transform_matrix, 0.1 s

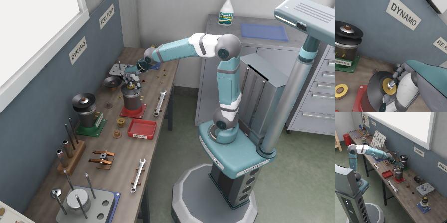R 366 -395 167, 14 6 -99, 40 -92 0, 33, tips 16 13 108, 16 78 108, 6 44 74. Base. Camera 667 636 986, -32 -65 -68, -90 44 1
matrix: 0.907 0.397 0.142 0.366 0.392 -0.918 0.065 -0.395 0.156 -0.003 -0.988 0.167; gripper: 0.033; thumb: 0.016 0.013 0.108; index: 0.016 0.078 0.108; middle: 0.006 0.044 0.074
base: 0.000 0.000 0.000

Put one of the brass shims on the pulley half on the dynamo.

matrix: 0.895 0.426 0.135 0.369 0.423 -0.905 0.047 -0.393 0.142 0.015 -0.990 0.180; gripper: 0.032; thumb: 0.016 0.014 0.108; index: 0.016 0.078 0.107
base: 0.000 0.000 0.001
